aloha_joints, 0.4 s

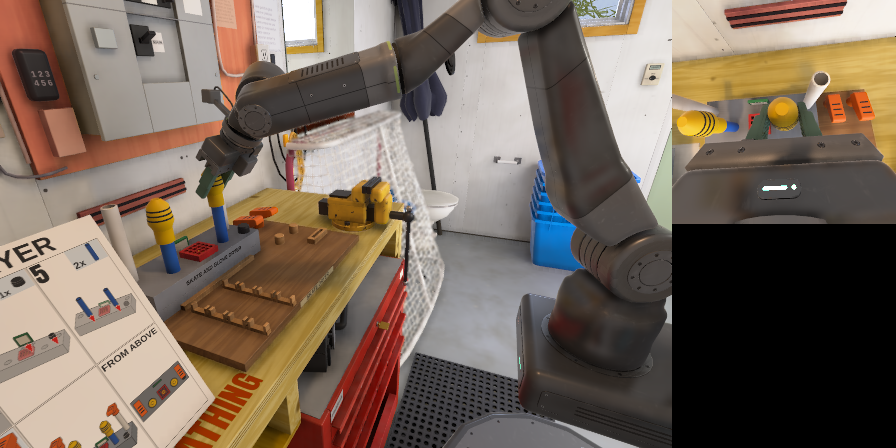R joints -20 41 65 -19 40 32, 733 146 182, 64 0 -77, 0 -100 0, 38. Torso joints 352. Base. Camera 244 637 376, 39 -83 -39, -91 -41 -3
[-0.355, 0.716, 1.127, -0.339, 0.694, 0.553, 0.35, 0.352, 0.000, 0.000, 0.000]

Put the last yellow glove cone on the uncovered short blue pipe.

[-0.356, 0.718, 1.191, -0.410, 0.599, 0.623, 0.00, 0.352, 0.000, 0.000, 0.000]
